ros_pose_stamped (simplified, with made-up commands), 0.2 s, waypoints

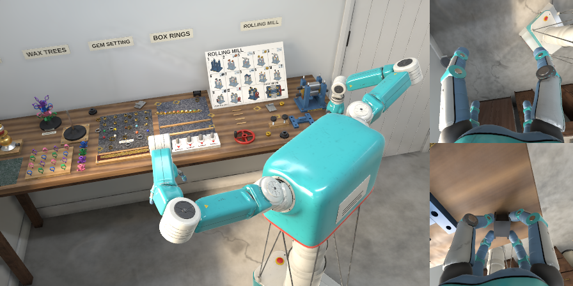R 267 -509 24, 0 0 -100, -98 22 0, 33, tips 0 -22 123, 27 0 123, 0 25 123, -24 0 122. L 348 431 227, 1 0 -100, 0 -100 0, 126, tips 0 73 123, 73 0 123, 0 -73 123, -73 0 123. Base. Camera -454 895 1252, 56 -49 -67, -69 -73 -5
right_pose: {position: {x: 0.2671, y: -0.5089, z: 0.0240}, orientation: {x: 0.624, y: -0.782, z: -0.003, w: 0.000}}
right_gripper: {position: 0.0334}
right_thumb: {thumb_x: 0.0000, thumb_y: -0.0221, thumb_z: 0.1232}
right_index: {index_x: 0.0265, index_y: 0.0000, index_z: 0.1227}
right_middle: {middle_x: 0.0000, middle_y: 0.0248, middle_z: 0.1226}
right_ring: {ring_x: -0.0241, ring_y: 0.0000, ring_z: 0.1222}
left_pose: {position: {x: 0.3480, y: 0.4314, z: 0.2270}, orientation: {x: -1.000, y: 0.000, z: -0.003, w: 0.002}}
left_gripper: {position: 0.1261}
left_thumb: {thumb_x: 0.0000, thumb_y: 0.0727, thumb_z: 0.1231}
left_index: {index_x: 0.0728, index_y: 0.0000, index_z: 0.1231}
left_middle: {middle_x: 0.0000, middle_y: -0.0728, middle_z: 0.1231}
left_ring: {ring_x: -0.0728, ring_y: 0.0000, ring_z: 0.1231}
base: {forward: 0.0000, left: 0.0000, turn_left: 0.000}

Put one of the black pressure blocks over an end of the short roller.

right_pose: {position: {x: 0.2671, y: -0.5087, z: 0.0616}, orientation: {x: 0.623, y: -0.782, z: -0.001, w: -0.001}}
right_gripper: {position: 0.0190}
right_thumb: {thumb_x: 0.0000, thumb_y: -0.0043, thumb_z: 0.1146}
right_index: {index_x: 0.0015, index_y: 0.0000, index_z: 0.1112}
right_middle: {middle_x: 0.0000, middle_y: 0.0017, middle_z: 0.1116}
right_ring: {ring_x: -0.0020, ring_y: 0.0000, ring_z: 0.1114}
left_pose: {position: {x: 0.3478, y: 0.4318, z: 0.2277}, orientation: {x: -1.000, y: 0.000, z: 0.001, w: 0.000}}
base: {forward: -0.0002, left: 0.0000, turn_left: 0.000}
